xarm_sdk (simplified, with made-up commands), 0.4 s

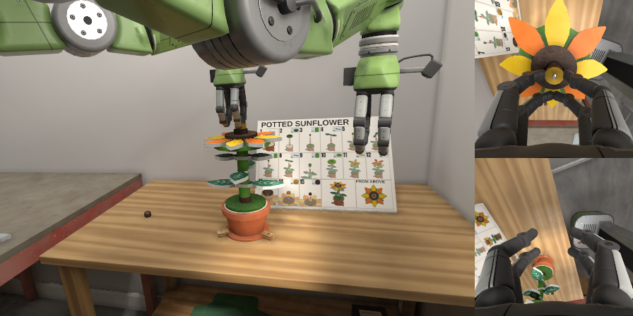R 456 -337 279, 0 0 -100, -100 1 0, 49, tips 18 -33 147, 18 32 147, -18 32 146, -18 -32 147. L 523 -11 302, 0 0 -100, -97 -25 0, 22, tips 19 19 146, 18 -19 146, -18 -6 141, -18 5 141. Base. Camera -102 -366 402, 84 47 -26, 47 -88 -7
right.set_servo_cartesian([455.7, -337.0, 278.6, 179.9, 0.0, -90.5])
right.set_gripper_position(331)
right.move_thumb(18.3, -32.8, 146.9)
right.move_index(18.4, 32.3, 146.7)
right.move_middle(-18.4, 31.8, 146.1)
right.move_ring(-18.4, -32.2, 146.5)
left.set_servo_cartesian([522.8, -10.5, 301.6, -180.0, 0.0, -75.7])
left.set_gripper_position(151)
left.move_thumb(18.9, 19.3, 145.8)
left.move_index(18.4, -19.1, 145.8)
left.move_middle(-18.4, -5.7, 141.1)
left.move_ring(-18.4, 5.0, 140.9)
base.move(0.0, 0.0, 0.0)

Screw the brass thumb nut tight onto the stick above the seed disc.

right.set_servo_cartesian([455.7, -337.4, 278.4, 179.9, 0.0, -90.5])
right.move_thumb(18.2, -32.9, 146.9)
right.move_index(18.4, 32.8, 146.7)
right.move_middle(-18.4, 32.0, 146.1)
right.move_ring(-18.4, -32.5, 146.6)
left.set_servo_cartesian([538.4, -14.4, 301.9, -180.2, 0.0, -129.1])
left.set_gripper_position(50)
left.move_thumb(18.8, -3.0, 136.6)
left.move_index(18.4, 11.9, 131.5)
left.move_middle(-18.4, 9.8, 133.3)
left.move_ring(-18.4, -9.2, 132.7)
base.move(0.0, 0.1, 0.0)
